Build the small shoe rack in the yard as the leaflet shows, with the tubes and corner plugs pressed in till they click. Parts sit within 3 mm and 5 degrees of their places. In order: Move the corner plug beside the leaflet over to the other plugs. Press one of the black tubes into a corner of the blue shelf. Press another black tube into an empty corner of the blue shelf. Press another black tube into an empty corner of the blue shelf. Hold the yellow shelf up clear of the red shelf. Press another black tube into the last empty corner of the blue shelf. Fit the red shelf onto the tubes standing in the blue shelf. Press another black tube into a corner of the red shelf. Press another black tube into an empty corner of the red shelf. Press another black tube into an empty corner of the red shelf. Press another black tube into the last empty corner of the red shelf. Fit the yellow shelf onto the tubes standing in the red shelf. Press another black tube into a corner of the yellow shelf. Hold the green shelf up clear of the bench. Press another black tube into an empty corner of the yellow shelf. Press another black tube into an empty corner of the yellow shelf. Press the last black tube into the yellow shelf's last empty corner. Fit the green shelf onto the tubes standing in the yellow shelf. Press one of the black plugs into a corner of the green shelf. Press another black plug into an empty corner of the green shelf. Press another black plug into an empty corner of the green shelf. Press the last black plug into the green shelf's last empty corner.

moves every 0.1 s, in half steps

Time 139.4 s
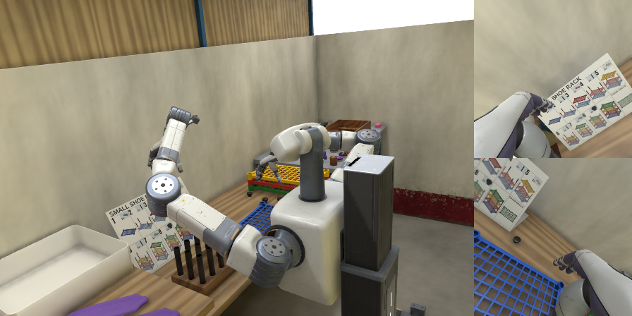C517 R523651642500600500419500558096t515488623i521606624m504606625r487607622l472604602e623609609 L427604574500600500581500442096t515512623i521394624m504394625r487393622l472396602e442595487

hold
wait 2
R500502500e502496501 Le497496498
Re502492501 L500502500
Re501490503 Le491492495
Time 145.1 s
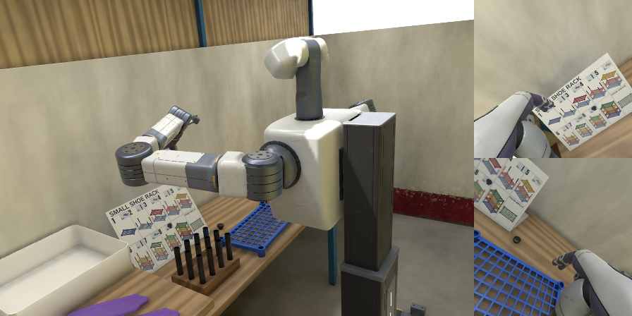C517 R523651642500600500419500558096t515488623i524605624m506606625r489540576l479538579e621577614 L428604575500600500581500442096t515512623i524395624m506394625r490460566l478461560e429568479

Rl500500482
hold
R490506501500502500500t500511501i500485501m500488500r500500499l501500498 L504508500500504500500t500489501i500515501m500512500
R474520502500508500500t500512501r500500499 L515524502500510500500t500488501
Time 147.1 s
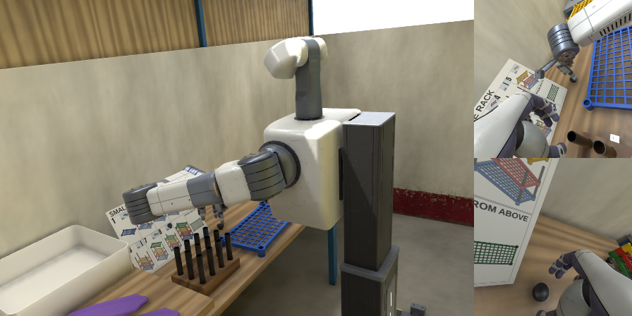C517 R461696646500600500466500594060t515509624i524584626m506584625r490540566l479539560e548634596 L452656578500600500518500402034t515477624i524428625m506429625r490460566l479461560e431595475

hold
hold
L500500500
R500504500t500505500i500496500m500495500 L500504500
R500514504 L502518501
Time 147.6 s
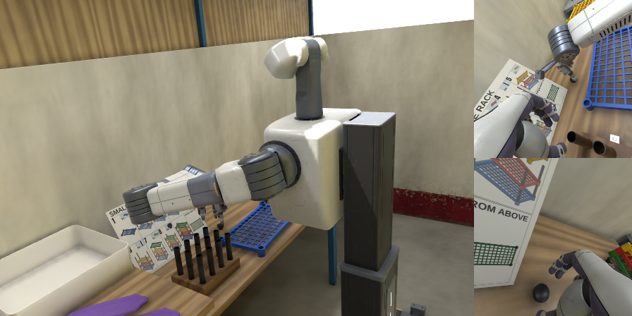C517 R461696646500600500466500594059t515510624i524584626m506583625r490540566l479539560e548634596 L452656578500600500518500402034t515477624i524428625m506429625r490460566l479461560e431595475

R501528507t500505500i500495500m500495500 L502534501
R501534507t500504500i500495500m500495500 L503550502
R501532503t500504500i500495500m500495500 L503558504
R498522499t500504500i500495500m500495500 L503558504
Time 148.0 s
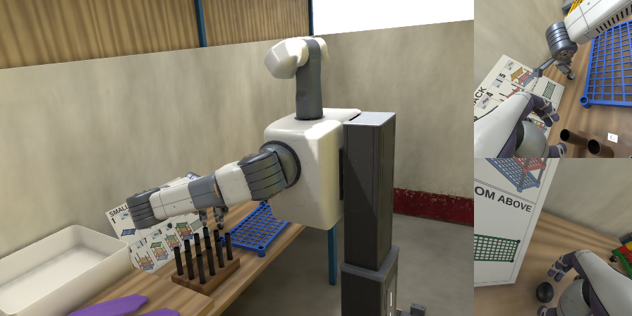C517 R461701647500600500466500594048t515515624i524578626m506577625r490540566l479539560e546634595 L453662578500600500518500402034t515477624i524428625m506429625r490460566l479461560e433600476

R498514499t500504500i500495500m500495500 L502554501e510524506
R500506500t500504500i500494500m500495500 L500546500
Rt500504500i500494500m500495500 L498540499
Rt500504500i500494500m500495500 L500526500
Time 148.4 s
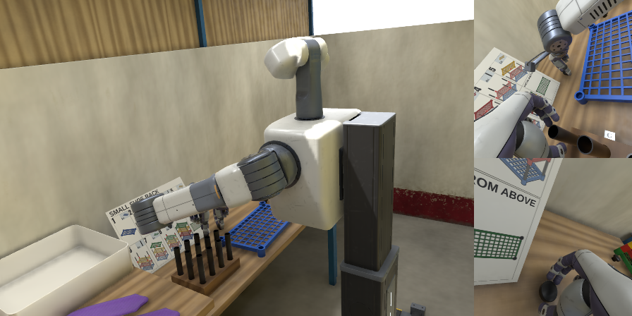C517 R461704647500600500466500594037t515520625i524571626m506571625r490540566l479539560e545634594 L453673578500600500518500402034t515477624i524428625m506429625r490460566l479461560e435604477

Rt500505500i500494500m500495500
Rt500505500i500494500m500495500
R500496500t499500500i500499500m500495500
R502476501t500502499i500498499m500499499
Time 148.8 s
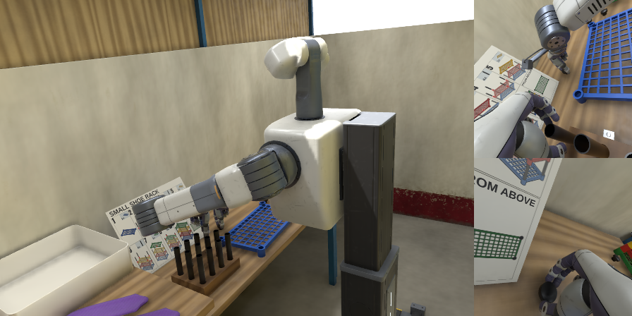C517 R461703647500600500466500594028t515522625i524566626m506565626r490540566l479539560e545634594 L453675578500600500518500402034t515477624i524428625m506429625r490460566l479461560e435605477

R509454505t500509498i499496499m500498499r500500499l500500499
R531438517500496500500t501516497i499493498m500496498r500500497l501500497e551492535
R557436529500494500500t501513497
R584444542498490499500t502513497r500500497l501501497
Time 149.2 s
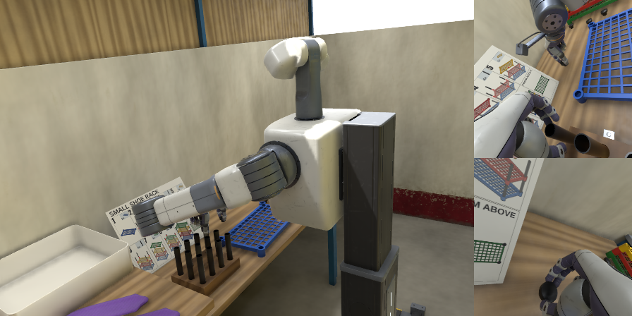C517 R466693650500600501464499593026t515524624i524565626m507566625r490540564l479539557e554633600 L453675578500600500518500402034t515477624i524428625m506429625r490460566l479461560e435605477

R598454550498488499500t502514497i499492498m499494498r500500497l501501497
R605462554500488500500t502515496i499491497m499493497
R607464555500488500500r500500497l500500498
R605470554500486500500t502516496r500500497l500500498
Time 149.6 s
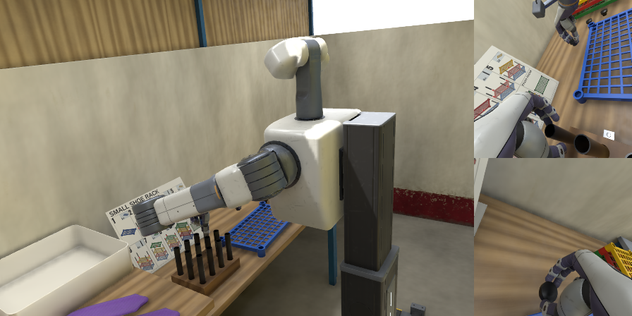C517 R483686658500600501458500591026t515524624i524565625m506565625r490540561l479540555e574630607 L453675578500600500518500402034t515477624i524428625m506429625r490460566l479461560e435605477

R609474556498486499500l500500498e601454528
R609484556500488500500e597450524
R610492557500488500500r500501498l500501498
R610504554499488502500
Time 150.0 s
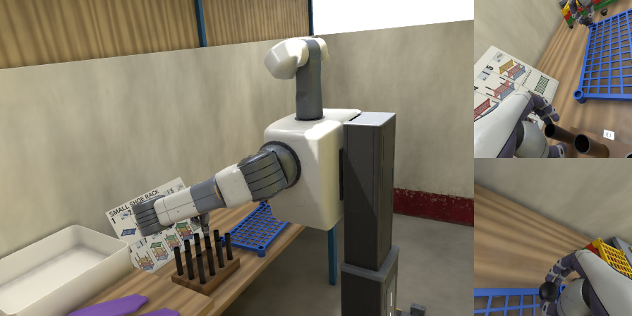C517 R507681670500600501449500586026t515524624i524565625m506565625r490540558l479540552e593621611 L453675578500600500518500402034t515477624i524428625m506429625r490460566l479461560e435605477

R612510558497488501500
R610520557498488499500r499501499l500501499
R609526556500488500500
R607532555500486500500
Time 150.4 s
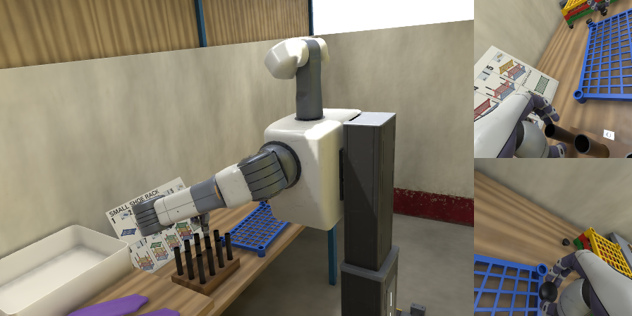C517 R528685681500600500442500581026t515524624i524565625m506565625r490541556l478541551e605612612 L453675578500600500518500402034t515477624i524428625m506429625r490460566l479461560e435605477

R607536555500488500500r500502499
R600542551500488500500
R589548545500488500500
R561558529500488500500 L500500500500502500500
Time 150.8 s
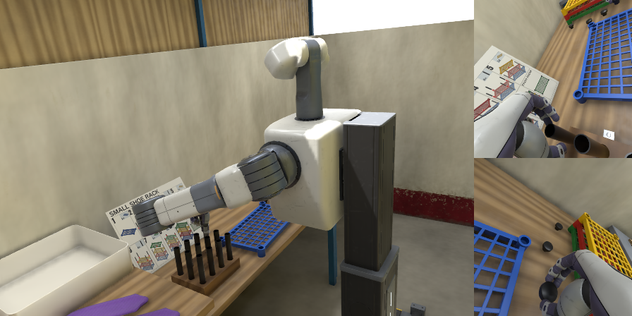C517 R546691690500600500436500577026t515524624i524565625m506565625r490543556l478542551e607611612 L453675578500600500518500402034t515477624i524428625m506429625r490460566l479461560e435605477

R532562516502490501500
R509554505
R501538503
R500520500
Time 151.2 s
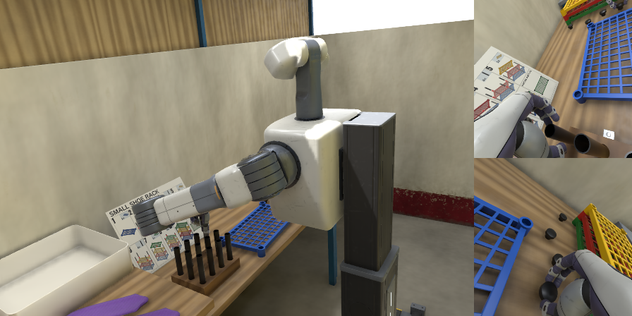C517 R552702693499600500432499573026t515524624i524565625m506565625r490543556l478542551e601619610 L453675578500600500517500401034t515477624i524428625m506429625r490460566l479461560e435605477

hold
R500500500501500498500
hold
hold
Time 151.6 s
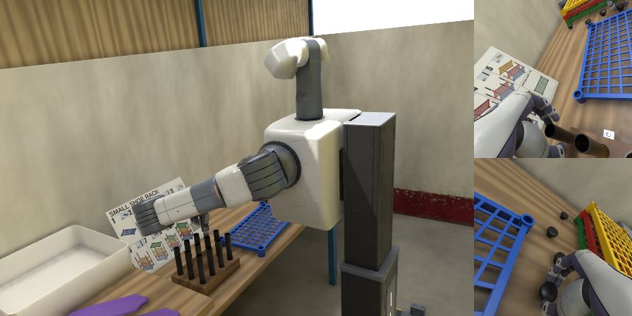C517 R552704693500600500432500573026t515524624i524565625m506565625r490543556l478542551e600619610 L453675578500600500517500401034t515477624i524428625m506429625r490460566l479461560e435605477

hold
R500500500t501508498i499496499m500497499 L500504500t500495500i500505500m500505500
R500502500t501500500i500499500m500499500 L498506499
Rt500498500i500502500m500502500 Lt500495500i500505500m500505500
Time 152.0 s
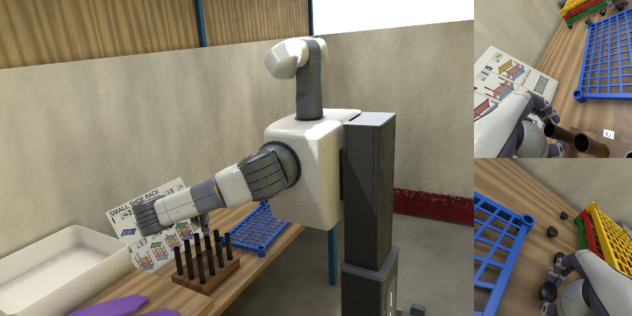C517 R552704693500600500432500573028t516523624i524566625m506565625r490543556l478542551e600619610 L453675578500600500517500401026t515473624i524433625m506433625r490460566l479461560e435605477

R500498500t500496500i500504500m500504500 Lt500495500i500505500m500505500
R500474500t500491500i500513500m500513500r500499502l500499501 Lt500496500i500505500m500505500
R500446500t500485500i500518500m500518500r500496503l501498505 Lt500496500i500505500m500505500
R500410500t500490500i500514500m500514500r500499505l500499504 Lt500496500i500505500m500505500
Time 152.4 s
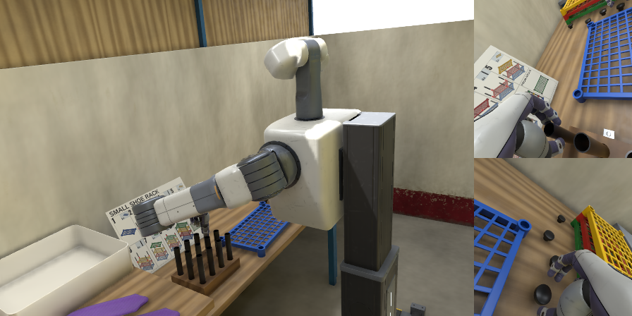C517 R552697693500600500432500573054t515512624i524580626m506580625r490541558l478540553e603616611 L453676578500600500517500401017t515470625i524437626m506438626r490460566l479461560e435605477

R501388498r500499504l501498504 L500496500t500500499i500500499m500505500
R500374500r500500506l500499504 L500478500t500494498i499503499m500502499
R500372500l501499504e546404516 L500454500t501486496i499506498m500505497r500499498l500500498
R500372500r500500504l500501503 L500422504t501482495i499508498m500505496r500500497
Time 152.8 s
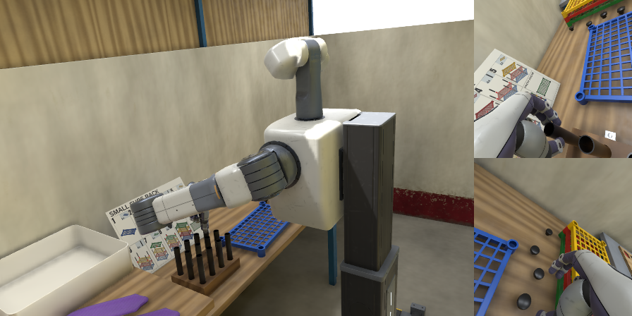C517 R552673693500600501432500573060t515509624i524584625m506584625r490540564l479539558e614600614 L453670578500600500517500401015t515469624i524438625m506440625r490460565l479461559e434604476

R501374498l501500502 L501408510t501484496m500506497l501500497
R500372500 L500414532m500507497r500500497e493450528
R500370500 L500440553r500500497l501500498
R499370502 L500470562499502502500l500500498
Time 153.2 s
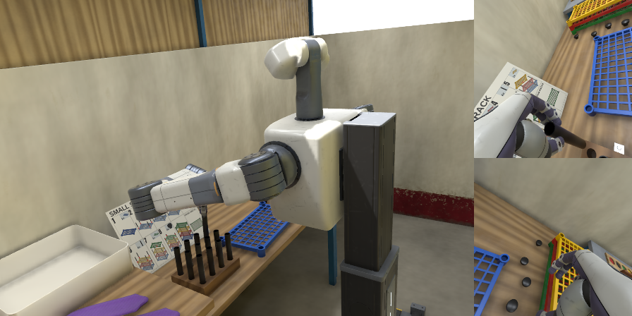C517 R552648693500600501432500573060t515509624i524584625m506584625r490540566l479539560e620582615 L453655585500600500517500401014t515468624i524438625m506440625r490460561l479461556e433595481

R499374502 L502492554r500500497l500500498
R500374500 L500500532
R500378500 Lr500499497l500499498
R501398498
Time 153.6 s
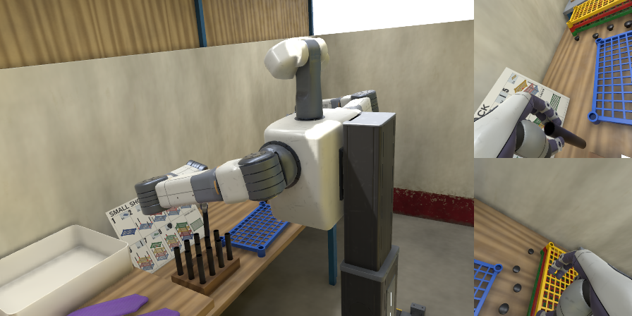C517 R552625693500600501432500573060t515509624i524584625m506584625r490540566l479539560e622568614 L453655591500600500516500401014t515468624i524438625m506440625r490460558l479460553e435594487

R499428497
R500462500 L500502500i498508497r499499498l500499498
hold
hold
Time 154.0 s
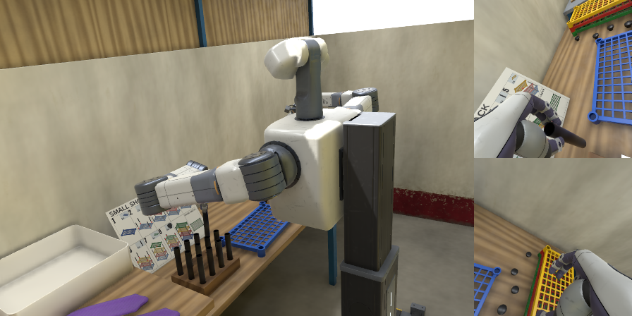C517 R552618693500600500432500573060t515509624i524584625m506584625r490540566l479539560e622566613 L453655591500600500516500401014t515468624i524438625m506440625r490459556l478459551e435595487

Lr500498499
hold
B500498500
B500492500
B500482500
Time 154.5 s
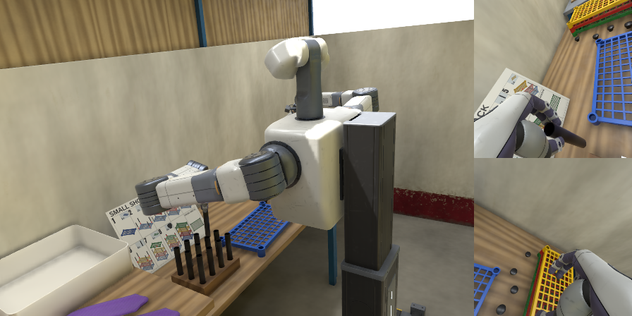C517 R552617694500600501432500573060t515509624i524584625m506584625r490540566l479539560e623566614 L454655592500600500516500401014t515468624i524438625m506440625r490457556l478459551e436595488

B501472500
B501463500
B500454500
R503502504 B501448500
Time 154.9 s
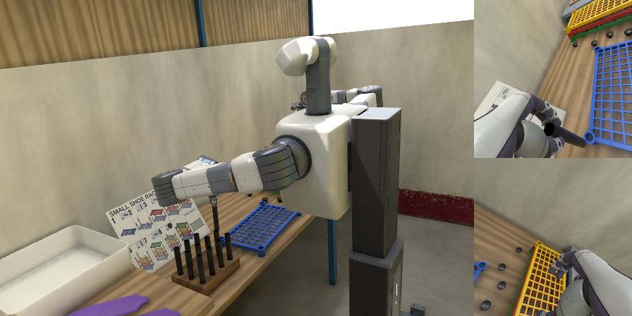C517 R561618706500600500432500573060t515509624i524584625m506584625r490540566l479539560e631566626 L462655603500600500516500401014t515468624i524438625m506440625r490457556l478459551e444595500

B502441500
B501436500
B500433501
B501431501
